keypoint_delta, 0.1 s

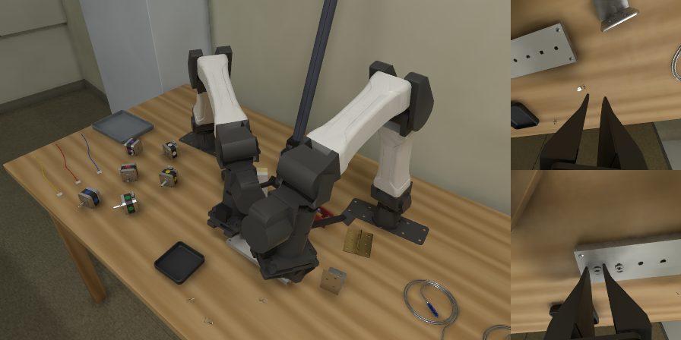R -37 651 583, -14 97 -18, 81 1 -59, 18. L 73 580 416, -18 98 -4, 37 3 -93, 18. Camera 676, 0 62 78, 100 1 0

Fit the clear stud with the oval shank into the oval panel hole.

R500500500495500504505500496 L500500500502500496499500504
